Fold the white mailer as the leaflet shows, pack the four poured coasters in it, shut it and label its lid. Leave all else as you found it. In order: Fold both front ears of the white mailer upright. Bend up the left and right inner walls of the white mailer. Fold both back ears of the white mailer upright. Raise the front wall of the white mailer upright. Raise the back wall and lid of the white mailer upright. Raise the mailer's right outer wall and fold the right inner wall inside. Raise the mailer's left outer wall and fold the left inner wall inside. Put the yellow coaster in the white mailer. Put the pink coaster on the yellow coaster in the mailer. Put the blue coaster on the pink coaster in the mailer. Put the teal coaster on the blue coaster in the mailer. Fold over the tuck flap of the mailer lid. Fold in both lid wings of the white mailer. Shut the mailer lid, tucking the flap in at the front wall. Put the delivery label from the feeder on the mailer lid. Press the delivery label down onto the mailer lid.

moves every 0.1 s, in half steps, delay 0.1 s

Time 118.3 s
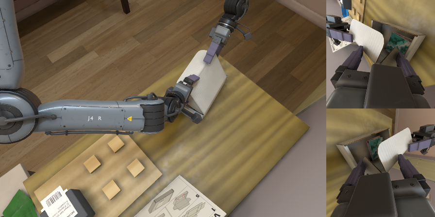C566 R515666341542566563536425555094e420586285 L535666371459566436535576555094e559575476

R472514506473500517500 L483516523528500481500
hold
hold
hold
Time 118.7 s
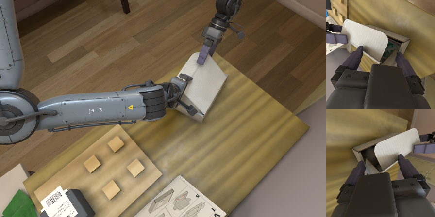C566 R510669342534579552543438566094e421585284 L532669374467578448543562566094e560574474

L497480505523476491500
L494460508543452486460
L491454495542440497460
L488462485533434515460e511498449
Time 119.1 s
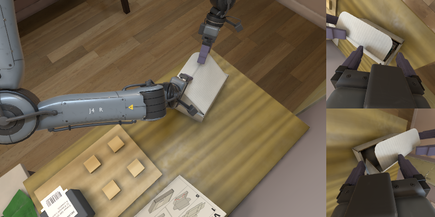C566 R510669342534578552543438566094e421585284 L531664375482589458528545585094e561572472

L483470476524428533460e503506459
L480476469516424542500e497514476
Re506494497 L475486466510422546500
L477498466505420541500
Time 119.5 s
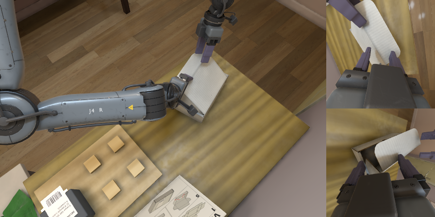C566 R510669342534578552543438566094e421585284 L527658370480591463468529590050e562574464

L476512467501416537500
R503500499496500503500 L476524469498418530500
R521488482481498515500 L484530483495450513500
R549478462466498527500 L496530495495482497500
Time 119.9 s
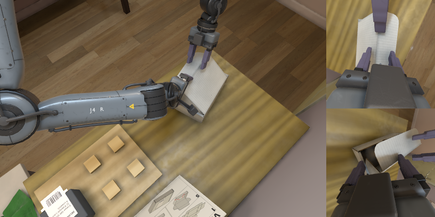C566 R510669341532580550544440567094e422584283 L522661363482586452418514556050e556583467

R585490454466498525500 L504518500
R598512463478498520500
R602526470486498518500
R598532477487500516500
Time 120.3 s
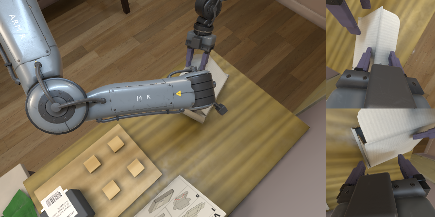C566 R528669333517593533551463578094e446582287 L522664363486585450417517552050e554586468

R583542496489500512500
R566554516491500509500
R549566532493500505500
R535568541495500502500 L500502500498500499500
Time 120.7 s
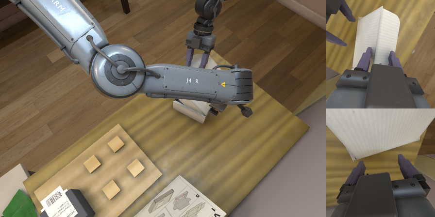C566 R545679333508596527554473580094e471581303 L522664363486585450417517553050e554586468

R516560538496500500500 L500504500497500496500
R503544529 L500506500495500493500
R498524512 L504514497491500486500
L507518495488500480500
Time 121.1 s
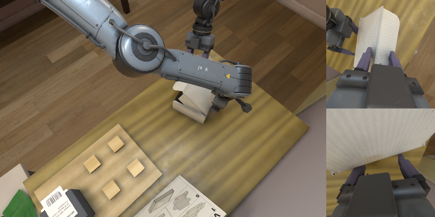C566 R549690340508597524554475581094e480584318 L522665363490584447418523552050e553586470

L511520492490500484500
L513520493
L515518490500500500500
L511518492501500503500
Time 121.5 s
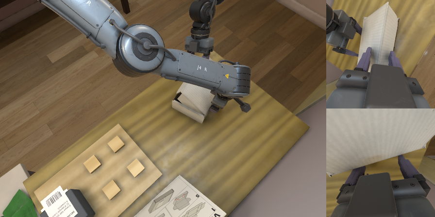C566 R548691341508597524553475581094e480585318 L524669362497582443420532551050e551589471

L507516495498500499500
L501514498497500494500
hold
L501504498
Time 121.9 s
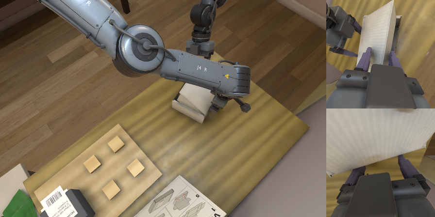C566 R548691341508597524554475581094e480585318 L525672361497582442420533551050e550590470

hold
hold
L500510496494500490500e497504501
L498518495489500483500
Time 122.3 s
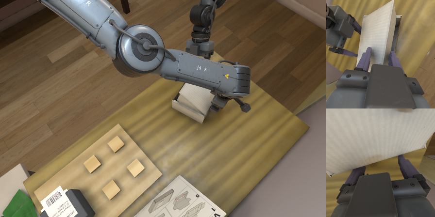C566 R548691341508597524554475581094e480585318 L525673361498581442421535550050e550590471

L494522499486500479500
L492522503488500480500
L489516503497500496500
L489508503510500519500
